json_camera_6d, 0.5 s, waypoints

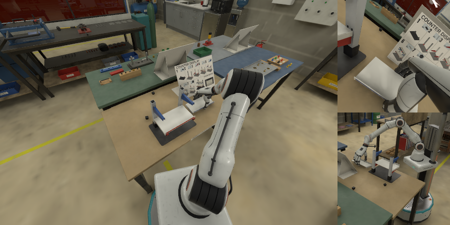R 273 -75 1016, 1 66 75, -56 -62 55, 84, tips 22 14 177, 30 123 178, 6 116 177, -18 123 172, -40 127 154. Base. Head -11 49. Camera 756, 0 -65 -76
{"arm": {"position": [0.273, -0.075, 1.016], "rotation": [-0.831, 0.419, -0.365, -0.556, -0.619, 0.555], "gripper": 0.084, "thumb": [0.022, 0.014, 0.177], "index": [0.030, 0.123, 0.178], "middle": [0.006, 0.116, 0.177], "ring": [-0.018, 0.123, 0.172], "little": [-0.040, 0.127, 0.154]}, "base": [0.000, 0.000, 0.000], "head": [-0.198, 0.860]}

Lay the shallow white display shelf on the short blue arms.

{"arm": {"position": [0.286, -0.112, 0.919], "rotation": [-0.839, 0.384, -0.386, -0.544, -0.624, 0.561], "gripper": 0.072, "thumb": [0.020, 0.021, 0.176], "index": [0.030, 0.115, 0.178], "middle": [0.006, 0.119, 0.177], "ring": [-0.018, 0.121, 0.173], "little": [-0.039, 0.122, 0.155]}, "base": [0.000, 0.000, 0.000], "head": [-0.198, 0.860]}
